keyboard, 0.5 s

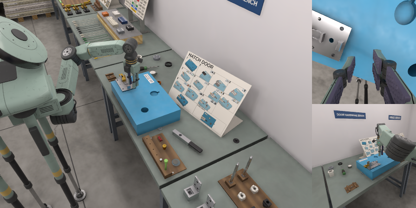R -141 865 1154, -1 100 0, 77 1 -64, 31. Base. Camera 1042, 0 67 74, 100 0 0

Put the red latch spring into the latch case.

> d52 f16 s95 e36
